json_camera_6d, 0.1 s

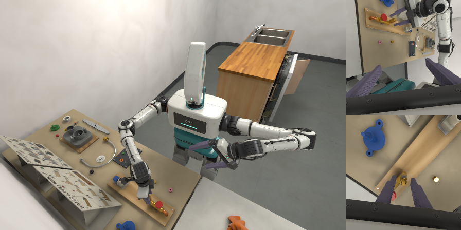R -128 434 929, 5 75 65, 2 -66 75, 42. L 131 205 851, -69 30 66, -62 -71 -32, 128. Base. Camera 1033, -5 -75 -65
{"right": {"position": [-0.128, 0.434, 0.929], "rotation": [-0.999, 0.027, 0.045, 0.016, -0.656, 0.755], "gripper": 0.042}, "left": {"position": [0.131, 0.205, 0.851], "rotation": [-0.376, 0.631, -0.678, -0.622, -0.715, -0.320], "gripper": 0.128}, "base": [0.000, 0.000, 0.000]}

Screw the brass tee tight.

{"right": {"position": [-0.127, 0.437, 0.931], "rotation": [-0.999, 0.029, 0.043, 0.013, -0.655, 0.755], "gripper": 0.042}, "left": {"position": [0.131, 0.205, 0.851], "rotation": [-0.376, 0.631, -0.678, -0.622, -0.715, -0.320], "gripper": 0.128}, "base": [0.000, 0.000, 0.000]}
